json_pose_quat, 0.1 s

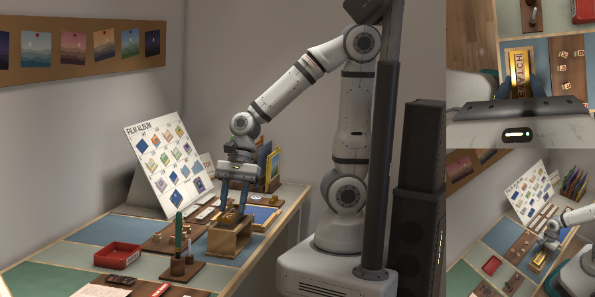R 280 230 105, -8 39 -92, 98 21 1, 39. Camera -505 1648 581, 49 -85 -19, -86 -51 4
{"arm": {"position": [0.280, 0.230, 0.105], "rotation": [0.155, -0.615, -0.762, -0.128], "gripper": 0.039}}

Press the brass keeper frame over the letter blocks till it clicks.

{"arm": {"position": [0.280, 0.230, 0.100], "gripper": 0.008}}
